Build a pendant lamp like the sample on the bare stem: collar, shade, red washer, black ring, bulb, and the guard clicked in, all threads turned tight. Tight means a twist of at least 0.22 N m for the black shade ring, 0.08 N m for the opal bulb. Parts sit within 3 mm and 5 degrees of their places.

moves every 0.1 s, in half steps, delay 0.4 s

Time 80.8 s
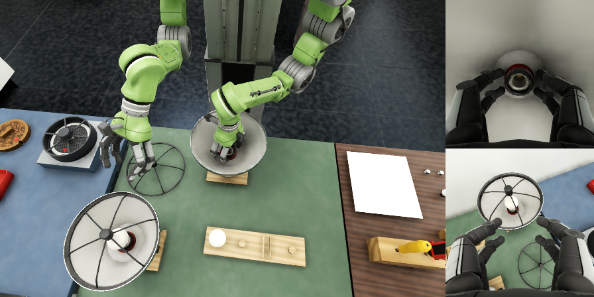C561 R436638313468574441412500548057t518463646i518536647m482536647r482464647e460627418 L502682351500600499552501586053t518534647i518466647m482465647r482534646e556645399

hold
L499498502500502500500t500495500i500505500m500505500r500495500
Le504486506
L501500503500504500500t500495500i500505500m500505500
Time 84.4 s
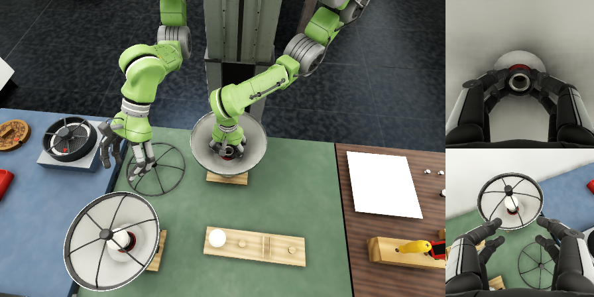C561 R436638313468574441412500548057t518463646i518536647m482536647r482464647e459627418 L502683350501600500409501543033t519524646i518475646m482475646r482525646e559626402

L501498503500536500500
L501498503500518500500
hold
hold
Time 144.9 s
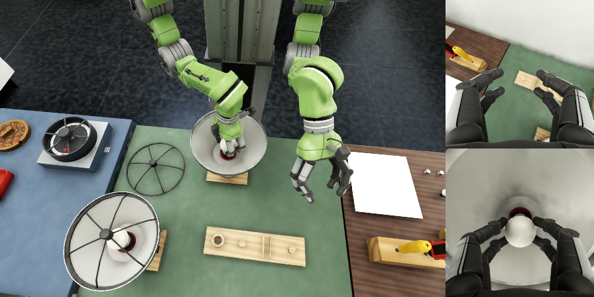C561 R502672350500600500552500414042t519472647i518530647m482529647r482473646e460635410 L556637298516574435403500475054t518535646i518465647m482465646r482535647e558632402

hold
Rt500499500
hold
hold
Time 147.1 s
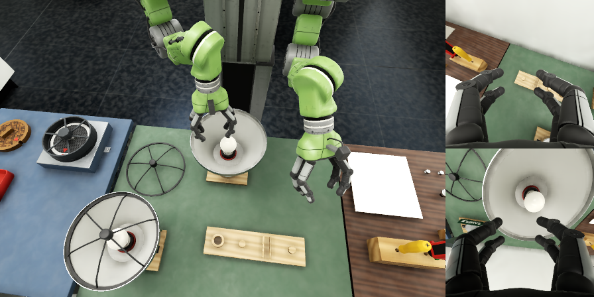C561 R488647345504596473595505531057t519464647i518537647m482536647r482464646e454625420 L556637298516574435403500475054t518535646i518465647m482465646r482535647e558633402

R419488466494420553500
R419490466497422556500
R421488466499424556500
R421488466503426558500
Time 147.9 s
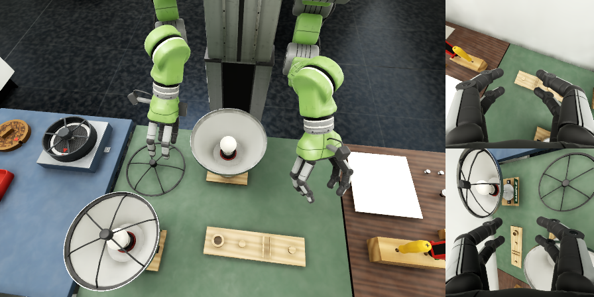C561 R453641330478586454489544589057t519464647i518537647m482536647r482464646e457626424 L556637298516574435403500475054t518535646i518465647m482465646r482535647e558632402

R476496490502480521500
R489498496501490511500
hold
hold
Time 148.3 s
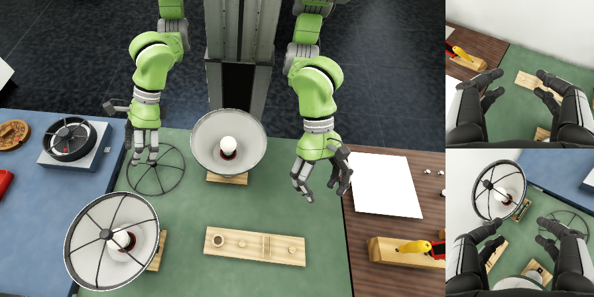C561 R441640324469580448445529578057t519464647i518537647m482536647r482464646e459626425 L556637298516574435403500475054t518535646i518465647m482465646r482535647e558632402

hold
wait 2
R502500501
hold
hold
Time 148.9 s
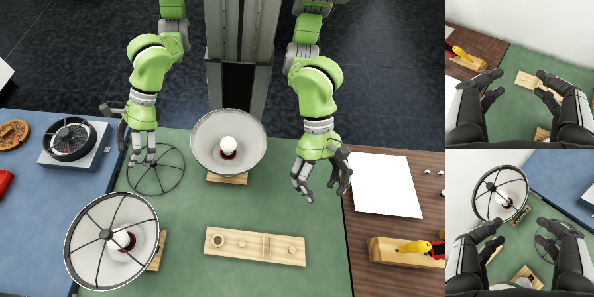C561 R439639324468579447440526575057t519464647i518537647m482536647r482464646e459626425 L556637298516574435403500475054t518535646i518465647m482465646r482535647e558632402

hold
B494500500
B481500500
B465500501
B454499501
R502492520 B447499501
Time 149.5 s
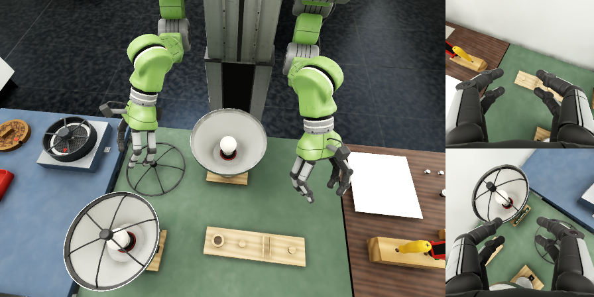C561 R439640323468579447440526576057t519464647i518537647m482536647r482464646e459626425 L556637298516574435403500475054t518535646i518465647m482465646r482535647e558632403

B447499501
B453500501
B465500501
B480500501
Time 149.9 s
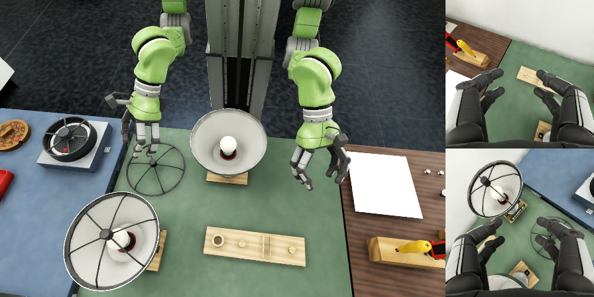C561 R441640338468579447440526575057t519464647i518537647m482536647r482464646e461626444 L558637313516575435403500475054t518535646i518465647m482465646r482535647e560632422

hold
hold
hold
hold
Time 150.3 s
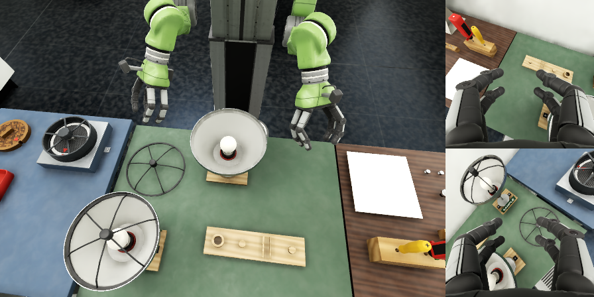C561 R443639359468578446439527575057t519464647i518537647m482536647r482464646e463626458 L560636334517574435403499475054t518535646i518465647m482465646r482535647e561632436

hold
hold
hold
hold
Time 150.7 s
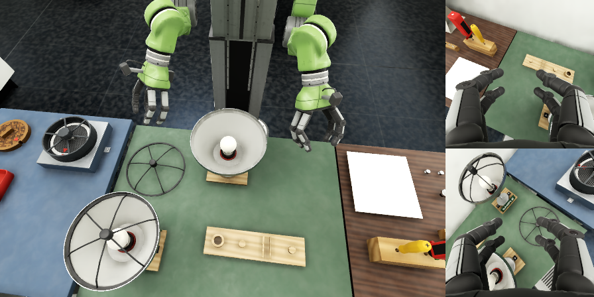C561 R443640355468579447439526575057t519464647i518537647m482536647r482464646e462626458 L560638331517575436403500475054t518535646i518465647m482465646r482535647e561632436

hold
hold
R492520498501498503500t500502500i500498500m500498500r500502500 Le501488509
R484542497502496507500t500505500i500495500m500495500r500505500
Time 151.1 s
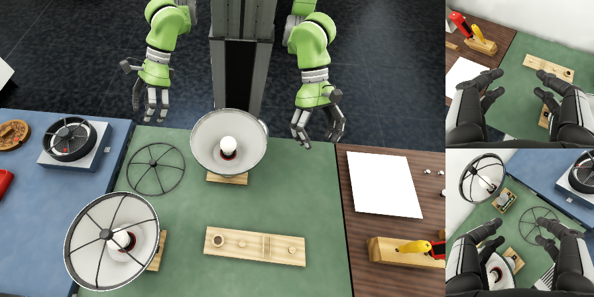C561 R443639357468579447439526575057t519464647i518537647m482536647r482464646e462626458 L560637333517574435403500475054t518535646i518465647m482465646r482535647e561632436

R477568495505496510500
R469586492506494513500t500505500i500495500m500495500r500505500
R464598487508492515500t500505499i500493499m500493499r500507499
R464604487508492515500t500514497i500480495m500480495r500519496
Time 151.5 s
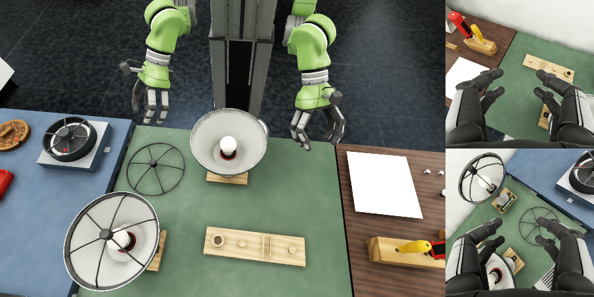C561 R442642356468579447438525575056t519464647i518536647m482536647r482464646e463626459 L560637332517575435403500475054t518535646i518465647m482465646r482535647e561631437

R468606488508492513500t499500500i500499500m500499500r500501500
R473604491506492513500t500497501m500504501r500496501
R481604494506494513500
R486598498505496512500
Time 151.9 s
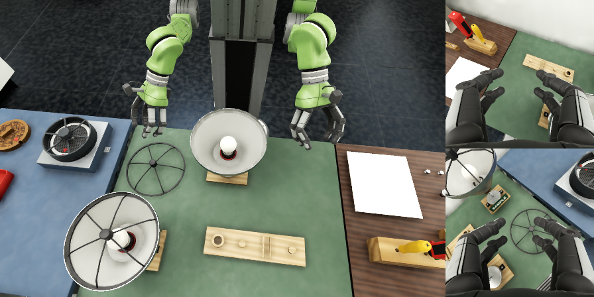C561 R435661354463578450433515573042t519471646i518529647m482529646r482471646e464632459 L560637332517574435403500475054t518535646i518465647m482465646r482535647e561631437

R490578499504496508500i500502500
R494558500503496505500m500501500
R496538501
R499522502501498503500
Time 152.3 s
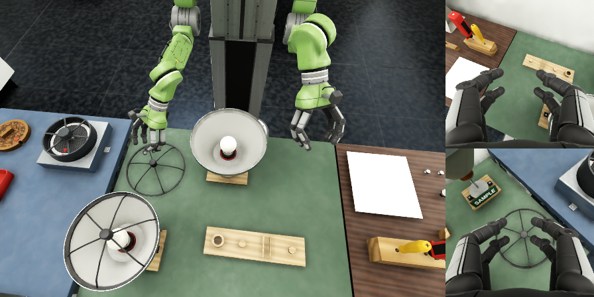C561 R430683352458577453429504570042t518471647i518529647m482528647r482471646e464637458 L560637332517574435403500475054t518535646i518465647m482465646r482535647e561631437

R500508500
hold
hold
hold
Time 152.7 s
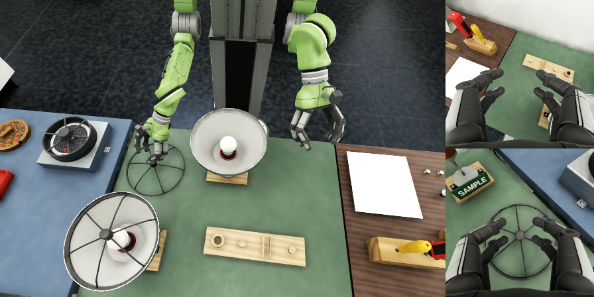C561 R429695351456577453427500569043t519470647i518530647m482530647r482470646e464640457 L560637332517574435403500475054t518535646i518465647m482465646r482535647e561631437

hold
R498514499500502500500e500492494 Le501490504
R495528496498504499500
R496532494
R496528494
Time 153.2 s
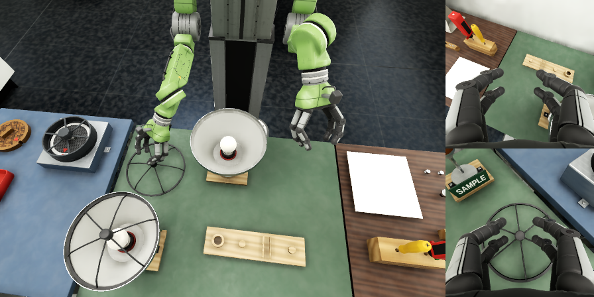C561 R429695351456577453427500568043t519470647i518530647m482530647r482470646e464640457 L560637332517574435403500475054t518535646i518465647m482465646r482535647e561631437

R495526496
R496524499
R498520499
R499512497
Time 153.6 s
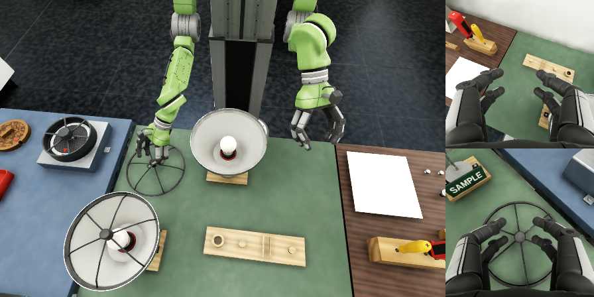C561 R428702350455577454428500570043t519470647i518530647m482530647r482470646e464640454 L560637332517574435403500475054t518535646i518465647m482465646r482535647e562630438

hold
R499502502
hold
hold
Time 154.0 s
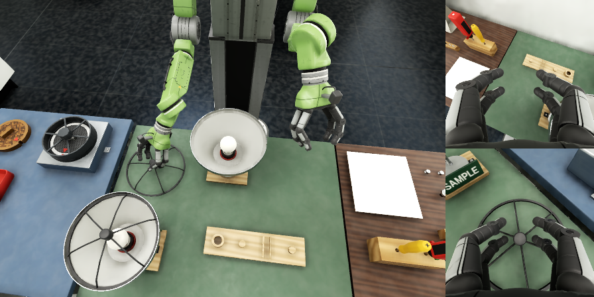C561 R427706349455577454428501570043t519470647i518530647m482530647r482470646e464641453 L560637332517574435403500475054t518535646i518465647m482465646r482535647e562630438

hold
Rm500487500r500514500
hold
Rm500488500r500512500
hold
Rm500495499r500505499
Rm500492499r500508499
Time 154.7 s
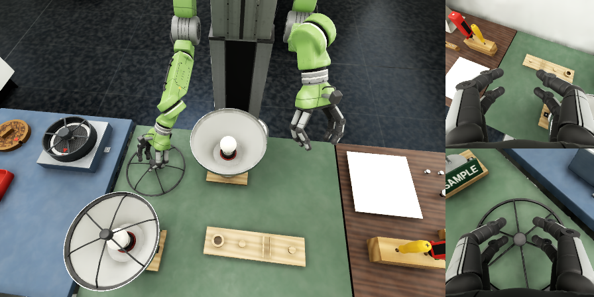C561 R427706349456577454428501570043t519470647i518530647m482525647r482475647e464641453 L560637332517574435403500475054t518535646i518465647m482465646r482535647e562630438

Rm500490498r500510498
Rm500488497r500512497
Rm500486495r500514495
Rm500485493r500515494
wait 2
R500482500
R502464501
R506450500
R510442501502498501500
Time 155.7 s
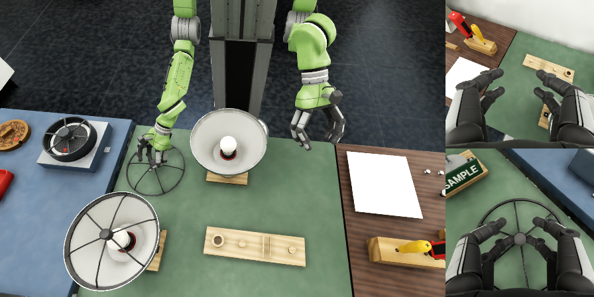C561 R427706349456577454428501570043t519470647i518530647m482518647r482482647e464641453 L560637332517574435403500475054t518535646i518465647m482465646r482535647e562630438

R516428501502496501500
R523416499503494499500
R521406498503492499500
R517402499503490499500
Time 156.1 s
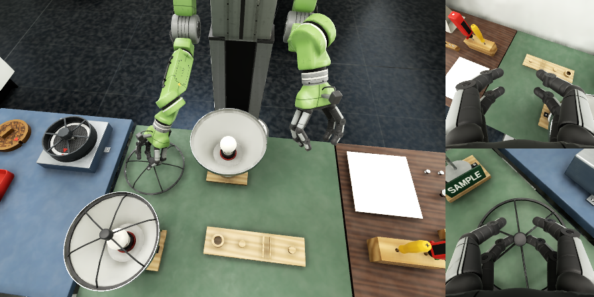C561 R428699349456577454428500570043t519470647i518530647m482518647r482482647e464639454 L560637332517574435403500475054t518535646i518465647m482465646r482535647e562630438

R513400500503488499500
R507398498505486497500
R503396497505486497500
R503398497503488499500
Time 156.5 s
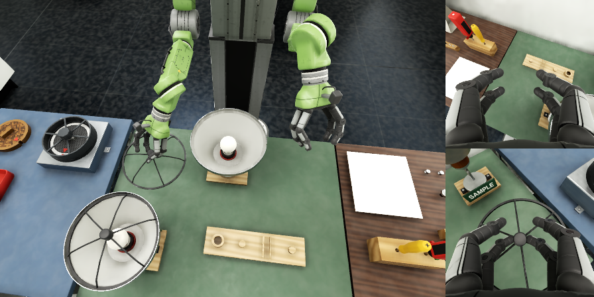C561 R432681349458578453425500566043t519470647i518530647m482518647r482482647e463635455 L560637332517574435403500475054t518535646i518465647m482465646r482535647e562630438

R504400499503486499500
R511402499503484499500
R532414500505478497500e496480473
R557432499505472497500e495492475
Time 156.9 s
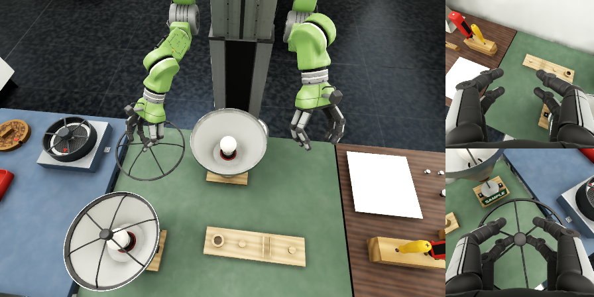C561 R433660348464579451419499558043t519470647i518530647m482518647r482482647e463629452 L560637332517574435403500475054t518535646i518465647m482465646r482535647e562630438

R580462500503468497500e496504486 Le500500500
R594488503503466497500
R597502504501466496500
R597506504501466498500
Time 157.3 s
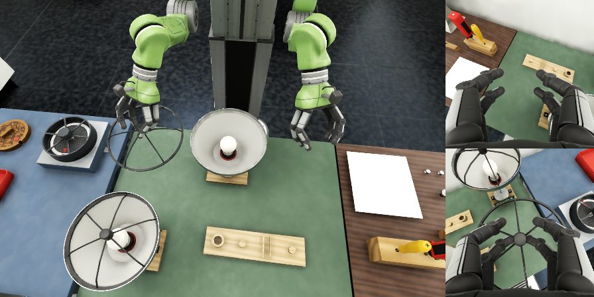C561 R438641348472581448411499546043t519470647i518530647m482518647r482482647e463625448 L560637332517574435403500475054t518535646i518465647m482465646r482535647e562630438

R597510504499464497500
R597510504497464497500
R600508503495466496500
R598508502494466498500
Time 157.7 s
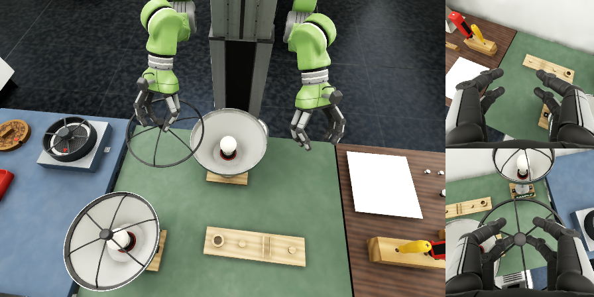C561 R458638348487582445403500523043t519470647i518530647m482518647r482482647e462626448 L560637332517574435403500475054t518535646i518465647m482465646r482535647e562630438

R596508503494466498500
R593510505492468498500
R579508502492474499500
R563506501494478500500
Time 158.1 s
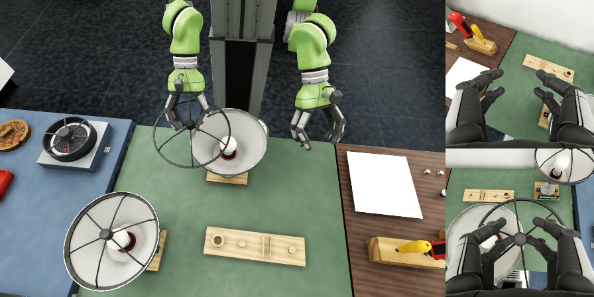C561 R479640348502581441400501498043t519470647i518530647m482518647r482482647e461628449 L560637332517574435403500475054t518535646i518465647m482465646r482535647e562630438

R542502501494484498500
R527502502496490499500
R511500504
R503498503
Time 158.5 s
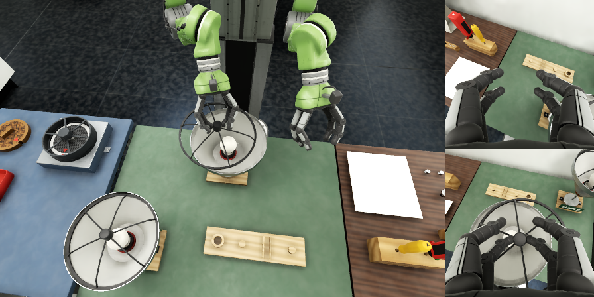C561 R498642348514578439403500477043t519470647i518530647m482518647r482482647e461630447 L560637332517574435403500475054t518535646i518465647m482465646r482535647e562630438

hold
hold
hold
R499500502501500498500
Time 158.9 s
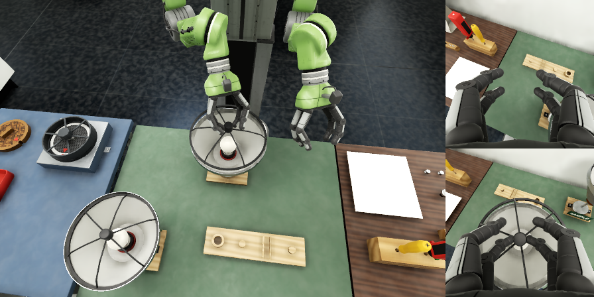C561 R503642348518577439404500471043t519470647i518530647m482518647r482482647e461630447 L560637332517574435403500475054t518535646i518465647m482465646r482535647e562630438

R499504502
R499508502501500498500
R501508504499500497500
R501508504499500496500
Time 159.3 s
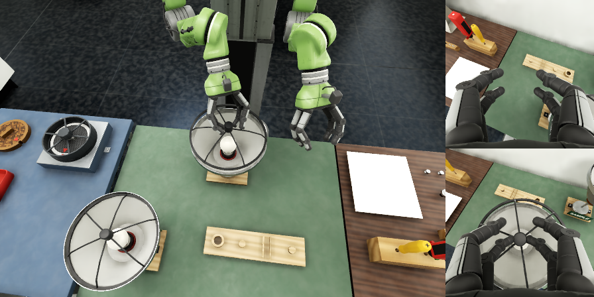C561 R503642348518577439404500471043t519470647i518530647m482518647r482482647e461631447 L560637332517574435403500475054t518535646i518465647m482465646r482535647e562630438

R499508504
R499508502
R499510502
R499510502
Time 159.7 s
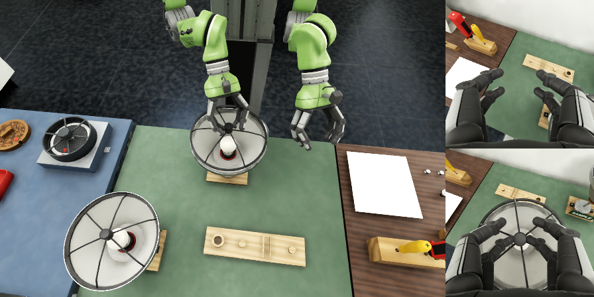C561 R503644348520576439404502471043t519470647i518530647m482518647r482482647e461631448 L560637332517574435403500475054t518535646i518465647m482465646r482535647e562630438

R499508502
R499508502
R499510502
R499510502
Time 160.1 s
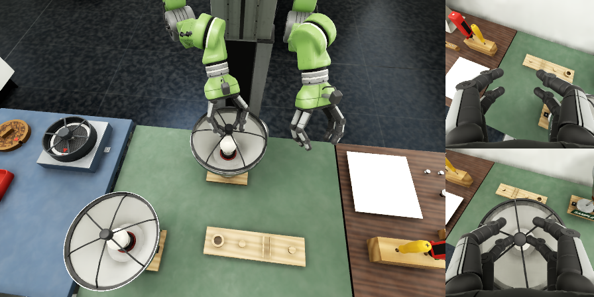C561 R503646348521576439404503471043t519470647i518530647m482518647r482482647e460632449 L560637332517574435403500475054t518535646i518465647m482465646r482535647e562630438

R499510502
R501510503
R501510503
R499506502
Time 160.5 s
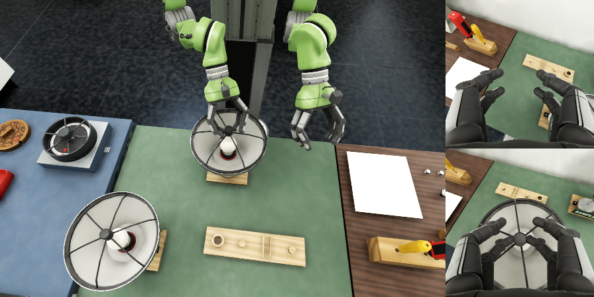C561 R503648348520576439404503471043t519470647i518530647m482518647r482482647e460633450 L560637332517574435403500475054t518535646i518465647m482465646r482535647e562630438

R499502502
Rm500496500r500502499
Rm500495500r500504498
Rm500493500r500505498
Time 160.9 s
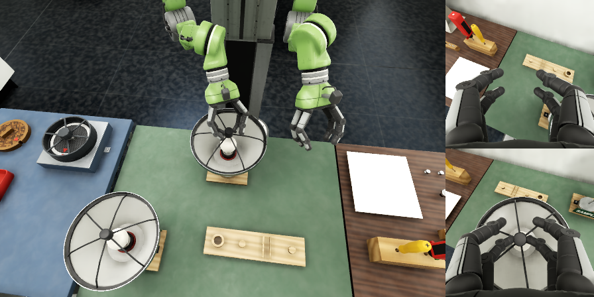C561 R503651348520576439404503471043t519470647i518530647m482518647r482482647e460633450 L560637332517574435403500475054t518535646i518465647m482465646r482535647e562630438

Rm500496499r500503499
Rm500500499r500501500
Rr500500501
Rt500501500i500499500r500501500
R499492502t500503500i500497500r500501500
R499480502i500496500
R500474500i500497500
R500476500
R499484502m500500499r500500499
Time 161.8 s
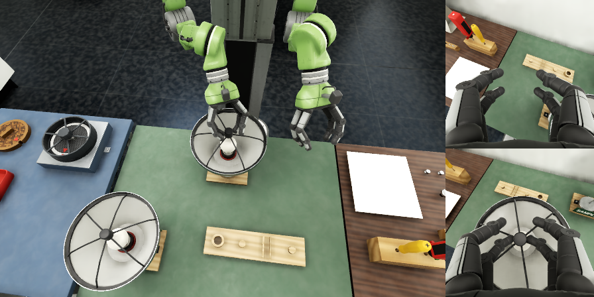C561 R503651348520576439404503471043t519471647i518530647m482520647r482481648e460633450 L560637332517574435403500475054t518535646i518465647m482465646r482535647e562630438

Rm500506500r500494499
Rt500501500m500507500r500492499
Rr500493500
hold
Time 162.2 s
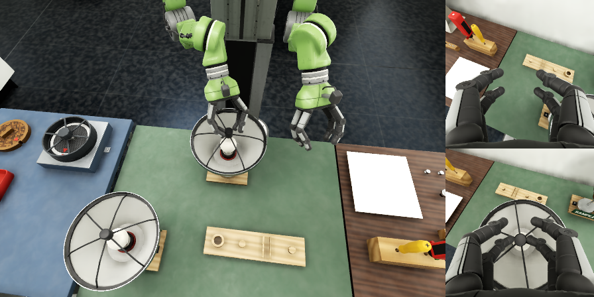C561 R503646348521576439404503471037t519473647i518526647m482519647r482481647e461632449 L560637332517574435403500475054t518535646i518465647m482465646r482535647e562630438

Rm500483499r500517499
Rm500483499r500517499
Rm500483498r500517498
Rm500489498r500511498
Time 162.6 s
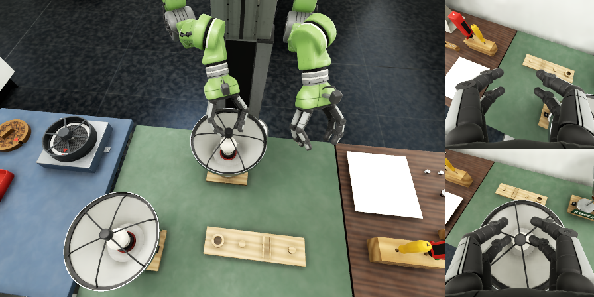C561 R503646348520576439404503471036t519474647i518526647m482525647r482475647e461632449 L560637332517574435403500475054t518535646i518465647m482465646r482535647e562630438

hold
hold
hold
hold
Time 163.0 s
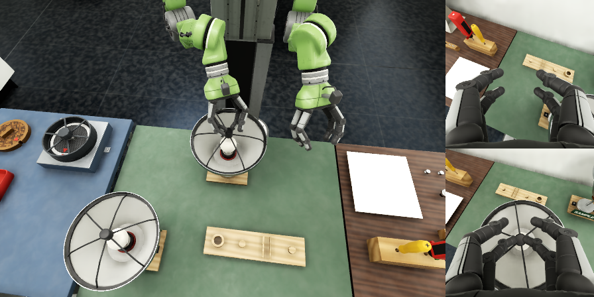C561 R503646348520576439404503471036t519474647i518526647m482509646r482491646e461632449 L560637332517574435403500475054t518535646i518465647m482465646r482535647e562630438

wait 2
R500502500
R500506500
R499510502
R499512502m500497499
R501516503m500495498r500503498
R501520503m500493497r500506497
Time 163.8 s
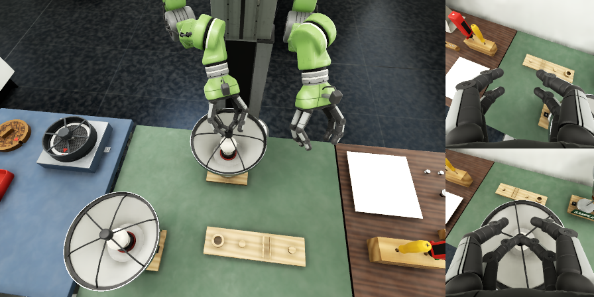C561 R503646348521576439404503471036t519474647i518526647m482507645r482493645e461632449 L560637332517574435403500475054t518535646i518465647m482465646r482535647e562630438

R501526503m500491496r500508496
R501530503m500490496r500510496
R501534503m500488496r500513496
R501538503m500486496r500514495
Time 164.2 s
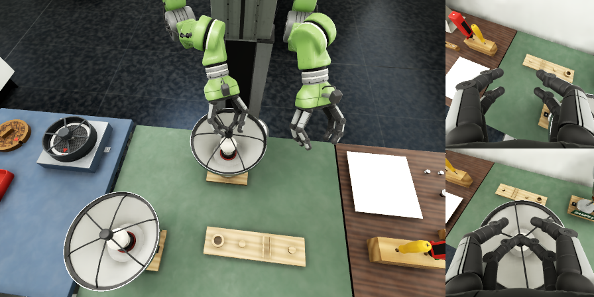C561 R503646348520576438404502471036t519474647i518526647m482506645r482493645e460633449 L560637333517574435403500475054t518535646i518465647m482465646r482535647e562630438

R501544503
R499548502
R499502496500500500500
R501502496502500501500m500497499r500503499
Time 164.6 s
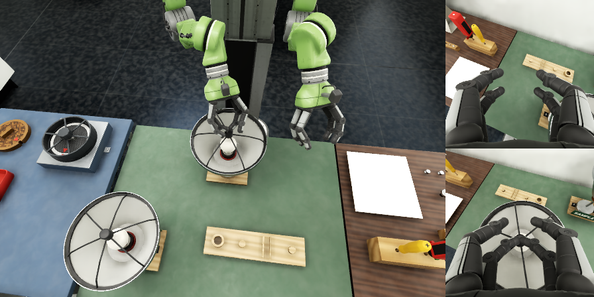C561 R503647348521575437404502471036t519474647i518526647m482506644r482494644e460633449 L560637333517574435403500475054t518535646i518465647m482465646r482535647e562630438

Rm500497499
Rm500499499r500502499
hold
hold
